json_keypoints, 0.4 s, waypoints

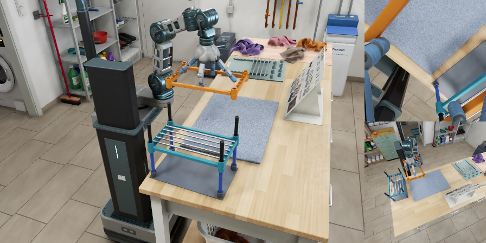R -80 -442 1197, 0 0 -100, -100 6 0, 120, tips 0 -75 160, 124 0 139, 0 64 162, -124 0 138. Base. Camera -1305 -818 1812, 78 32 -55, 35 -93 -4
{"arm": {"points": [-80.1, -441.5, 1317.4, -10.2, -446.1, 1197.5, -149.5, -437.9, 1197.2], "thumb": [0.0, -74.8, 160.4], "index": [123.6, 0.0, 138.6], "middle": [0.0, 63.7, 161.7], "ring": [-123.9, 0.0, 138.3]}, "base": [0.0, 0.0, 0.000]}

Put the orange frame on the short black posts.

{"arm": {"points": [-82.0, -441.9, 1318.0, 8.4, -447.5, 1198.3, -171.7, -437.3, 1197.8], "thumb": [0.0, -116.7, 142.3], "index": [123.6, 0.0, 138.1], "middle": [0.0, 127.9, 132.6], "ring": [-123.5, 0.0, 138.2]}, "base": [-61.4, 0.1, -0.004]}
